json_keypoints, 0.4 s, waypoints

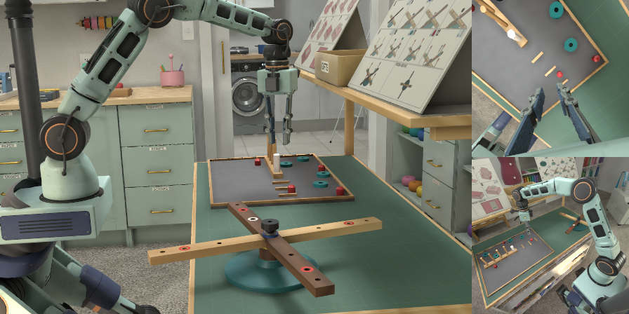R 562 169 911, 0 0 -100, 88 -48 0, 29. Base. Camera 336 -1324 1204, 7 97 -22, 100 -8 -4
{"arm": {"points": [561.2, 168.5, 1030.9, 540.0, 180.8, 910.9, 583.1, 157.1, 910.9]}, "base": [0.0, 0.0, 0.000]}

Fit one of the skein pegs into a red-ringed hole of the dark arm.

{"arm": {"points": [575.5, 318.7, 1021.8, 552.0, 327.8, 901.9, 598.1, 310.5, 901.7]}, "base": [0.0, -0.1, 0.000]}
